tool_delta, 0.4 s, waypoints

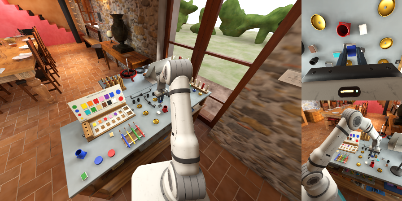R 89 634 673, 1 100 1, -83 1 -56, 25. Base. Camera 745, 0 68 73, 100 0 0

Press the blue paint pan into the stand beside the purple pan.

R438634511499500497475 B500500500
